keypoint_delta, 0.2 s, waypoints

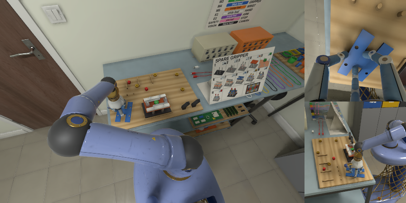R -202 698 383, 0 100 1, 100 0 -3, 42, tips 0 -28 147, 25 15 148, -26 15 146. Base. Head -15 57. Camera 729, 0 84 54, 100 0 0

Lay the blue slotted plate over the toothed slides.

R500503500515499496481500497t500506498i491494496m507496498 B500500500
